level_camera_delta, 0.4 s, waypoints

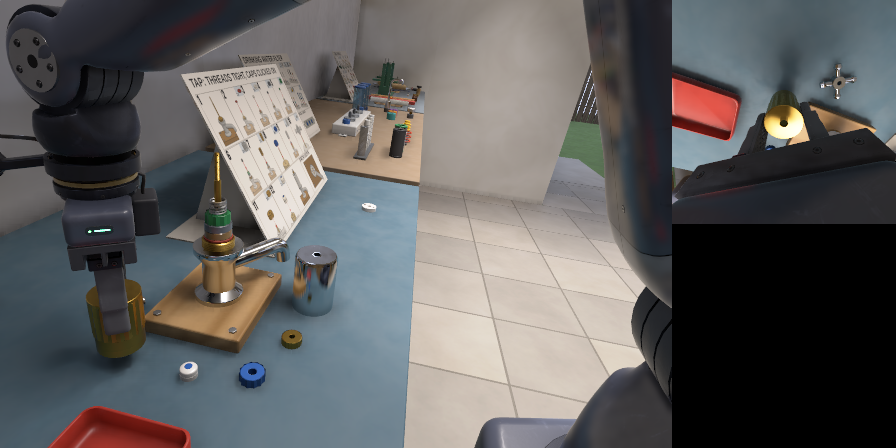R -190 259 329, 1 100 0, -44 0 90, 47. Camera 1194, 4 42 91, 99 -11 0

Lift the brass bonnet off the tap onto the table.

R500526499500502500490
